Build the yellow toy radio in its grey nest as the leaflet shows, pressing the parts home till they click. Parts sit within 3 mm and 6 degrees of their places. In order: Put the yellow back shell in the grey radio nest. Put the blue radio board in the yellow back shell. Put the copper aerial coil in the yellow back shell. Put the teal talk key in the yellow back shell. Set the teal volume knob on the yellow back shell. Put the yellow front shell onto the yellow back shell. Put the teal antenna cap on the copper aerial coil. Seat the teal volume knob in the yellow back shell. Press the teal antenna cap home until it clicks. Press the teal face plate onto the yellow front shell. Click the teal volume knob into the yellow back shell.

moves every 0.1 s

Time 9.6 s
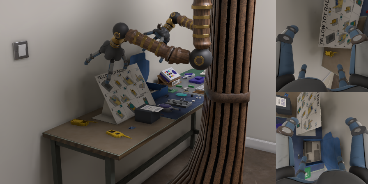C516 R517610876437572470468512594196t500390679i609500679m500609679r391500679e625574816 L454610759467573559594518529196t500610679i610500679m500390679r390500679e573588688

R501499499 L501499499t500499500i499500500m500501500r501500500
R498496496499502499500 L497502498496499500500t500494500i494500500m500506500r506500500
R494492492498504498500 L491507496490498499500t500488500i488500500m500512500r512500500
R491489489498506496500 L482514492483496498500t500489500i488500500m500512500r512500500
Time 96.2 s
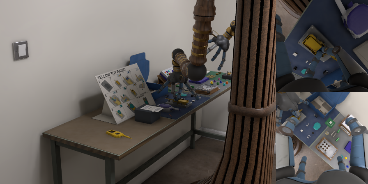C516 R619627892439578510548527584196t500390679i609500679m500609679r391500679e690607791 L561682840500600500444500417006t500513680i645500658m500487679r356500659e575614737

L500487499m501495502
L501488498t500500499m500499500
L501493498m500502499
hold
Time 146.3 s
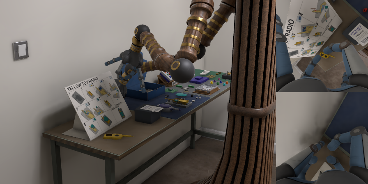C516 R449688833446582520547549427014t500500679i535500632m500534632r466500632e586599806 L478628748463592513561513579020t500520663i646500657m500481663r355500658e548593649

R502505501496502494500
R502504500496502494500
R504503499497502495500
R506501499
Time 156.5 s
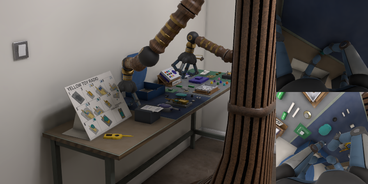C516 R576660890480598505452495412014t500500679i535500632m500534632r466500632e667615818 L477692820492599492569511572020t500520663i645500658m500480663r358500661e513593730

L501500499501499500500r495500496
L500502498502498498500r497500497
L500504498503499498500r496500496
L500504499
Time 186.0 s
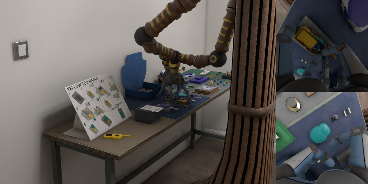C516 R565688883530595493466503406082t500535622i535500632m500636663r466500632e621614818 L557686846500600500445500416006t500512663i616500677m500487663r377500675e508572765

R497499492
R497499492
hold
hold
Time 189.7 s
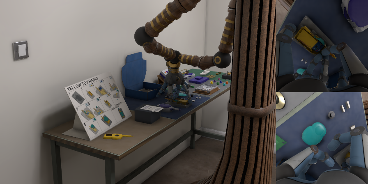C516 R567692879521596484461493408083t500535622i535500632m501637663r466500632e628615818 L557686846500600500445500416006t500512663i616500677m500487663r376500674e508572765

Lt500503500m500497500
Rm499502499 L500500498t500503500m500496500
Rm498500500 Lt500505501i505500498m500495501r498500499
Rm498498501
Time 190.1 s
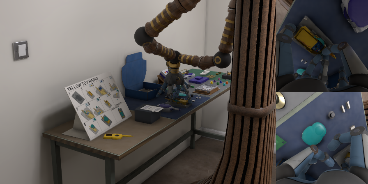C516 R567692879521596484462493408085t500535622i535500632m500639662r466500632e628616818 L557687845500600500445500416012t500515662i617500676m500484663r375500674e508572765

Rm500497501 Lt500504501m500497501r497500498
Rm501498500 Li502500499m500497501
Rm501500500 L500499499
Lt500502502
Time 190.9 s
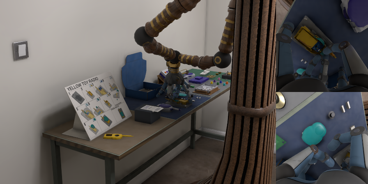C516 R567692879521596484462493408082t500535622i535500632m499637663r466500632e628616818 L557686845500600500445500416018t500518663i621500674m500481664r376500674e508571765

L501494499
Rm501500500 L500489498t500499500i506500497r492500495
L500486496t500498499i515500491r489500492
L501485495i516500489r483500488
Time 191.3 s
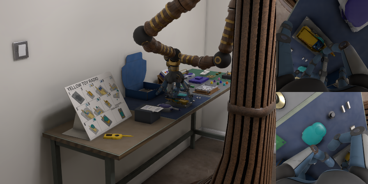C516 R567692879521596484462493408082t500535622i535500632m500637663r466500632e628616818 L557682845500600500445500416017t500518664i628500671m500482663r372500671e506570764

L501486496i516500489r489500492e494492500
Rm501499500 L501491497i511500492m500501499r491500493
Li507500494r495500496
Rm500499500 Lr495500496
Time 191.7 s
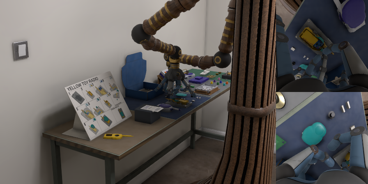C516 R567692879521596484462493408082t500535622i535500632m500636663r466500632e628615818 L557679844500600500445500416015t500517663i644500659m500483663r362500665e504568764

Rm500500499 Li502500498
Rm499502499 L500498498i505500496r495500496
Rm499503499 L498493493r496500496
Rm500502500 L496488487500499500500i503500497
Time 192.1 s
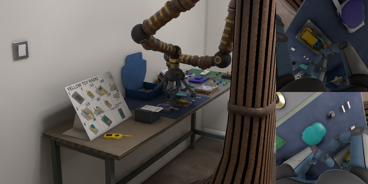C516 R567692879521596484462493408083t500535622i535500632m500638662r466500632e628615818 L557677843500600500445500416015t500517663i645500658m500483663r357500661e503568763

Rm500499501 L493484479501494501500r496500496
L492482472503487501500r497500497
L493483469504481502500
L494486469504478502500e489507464
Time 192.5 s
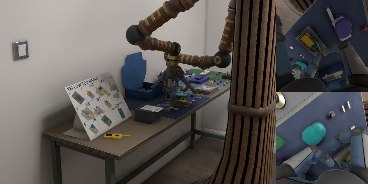C516 R567692879521596484462493408082t500535622i535500632m499636663r466500632e628615818 L553670833498600504461503408015t500517663i646500657m500483663r359500662e496568750

L495488471504476502500r497500497e492508464
L495488471505475502500
L495488471505476503500r497500497
L496488472504477503500r497500497
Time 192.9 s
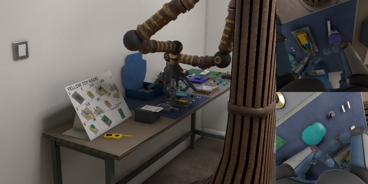C516 R567692879521596484462493408082t500535622i535500632m499636663r466500632e628615818 L550665820492599511497510401015t500517663i646500657m500483663r361500663e494573732

L496490477503480502500r497500497
L497493483502486502500r497500497
L499496491501493501500r496500496
Rm501500500 L501499497
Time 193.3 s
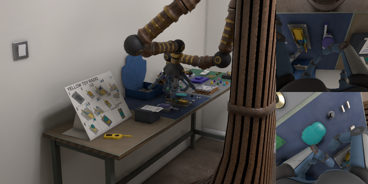C516 R567692879521596484462493408082t500535622i535500632m499636663r466500632e628615818 L549661813488598513519515403015t500517663i646500657m500483663r363500665e495577723

Lr494500495
hold
hold
Lt500506504i497500502m500494505r498500498
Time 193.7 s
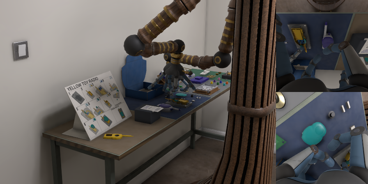C516 R567692879521596484462493408082t500535622i535500632m500636663r466500632e628615818 L549662813488598512519514403015t500517663i646500657m500483663r361500664e495577723

Lt500530516i488500510m500470517r508500505
Lt500559519i475500516m500436520r519500511
Rm500500499 Lt500574511i469500518m500426511r523500512
Lt500556500i476500512m500438499r519500507
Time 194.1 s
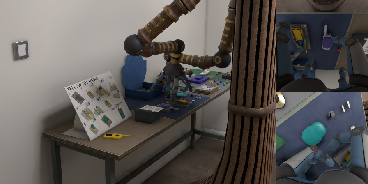C516 R567692879521596484462493408082t500535622i535500632m500636663r466500632e628615818 L549662813488599512518514403131t500576684i623500673m500426684r380500676e495577723

Rm500501499 Lt500534495m500465495r510500503
Rm500501500 Li495500502
Lm500495498
hold
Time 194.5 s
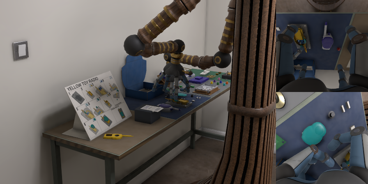C516 R567692879521596484462493408083t500535622i535500632m500637663r466500632e628615818 L549662813488599512518514403196t500610679i610500679m500391679r390500679e495577723

Rm500499501
Rm501498501
hold
Rm501500500
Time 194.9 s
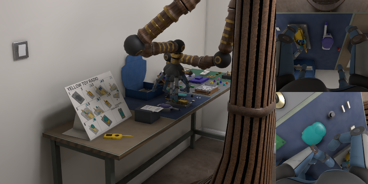C516 R567692879521596484462493408081t500535622i535500632m500636664r466500632e628615818 L549662813488599512518514403196t500610679i610500679m500390679r390500679e495577723

hold
Rm500502499 L497499497502497500500t500494500i494500500m500506500r506500500e498498493
L491498492506492499500t500488500i488500500m500512500r512500500e498500476
L484498486510485498500t500489500i488500500m500512500r512500500e495497462
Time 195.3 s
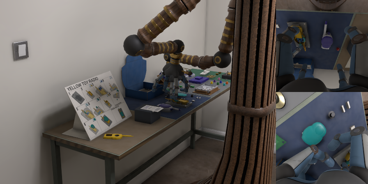C516 R567692879521596484462493408083t500535622i535500632m500637663r466500632e628615818 L547661812488598515524518405187t500604679i603500679m500397679r397500679e495577718

L478498480512479497500t500491500i489500500m500511500r511500500e497497449
Rm500499500 L473497476512476496500t500494500i489500500m500511500r511500500e505501440
Rm500498501 L471497473510473496500t500495500i489500500m500512500r511500500e514505438
Rm500498501 L471497472508472496500t500494500i489500500m500512500r511500500e519506443
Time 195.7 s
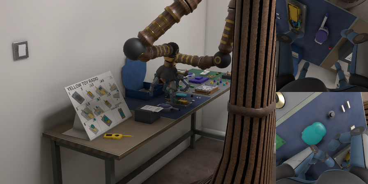C516 R567692879521596484462493408082t500535622i535500632m500636663r466500632e628615818 L535660802485595527557531424162t500593679i589500679m500412679r411500679e497577693

Rm500500501 L471498472506471496500t500493500i488500500m500512500r511500500e522506449
Rm500501500 L471499471505471496500t500492500i488500500m500512500r512500500e524506454
L472498471505471496500t500491500i488500500m500512500r512500500e526506457
Rm501501499 L472498470505471496500t500491500i488500500m500512500r512500500
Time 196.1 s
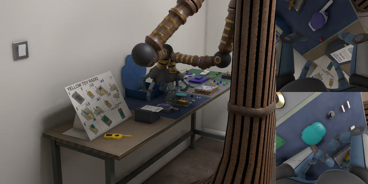C516 R567692879521596484462493408083t500535622i535500632m500637663r466500632e628615818 L522660790480594528586531460137t500583679i575500679m500427679r426500679e507580671

L472498470504471496500t500491500i488500500m500512500r512500500
L472499469504471496500t500491500i488500500m500512500r512500500
Rm501500500 L472499469504471497500t500491500i488500500m500512500r512500500e528504472
Rm500499500 L473499469504471497500t500489500i490500500m500505500r510500500e522500476
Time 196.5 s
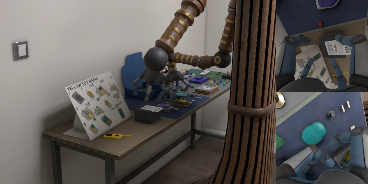C516 R567692879521596484462493408083t500535622i535500632m500637663r466500632e627615818 L508659776474594524597526504111t500571679i560500679m500441679r440500679e521582656

L473499468505471497500t500488500i495500500m500505500r505500500e524501478
Rm500499500 L473500467505471497500t500488500i496500500r504500500e528503479
L474500466505471497500t500497499i495500499m500505499r505500499e517496481
Rm500501500 L475501464505471498500t500487496i479500494m500521494r521500494e506487482
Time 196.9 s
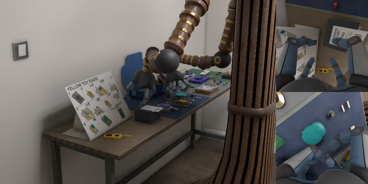C516 R567692879521596484462493408081t500535622i535500632m500635663r466500632e627615818 L496659761470593519586518547093t500558679i553500679m500446679r447500679e530581646

L475502462504471498500t500495500i500501500m500501500r500499500e497480481
Rm500502500 L476503462505471497500t500491499i492500498m500508498r508500498e500482483
Rm501501500 L478504462505471496500t500502502i510500503m500490503r490500503e506487484
L482504463505471495500e508491487
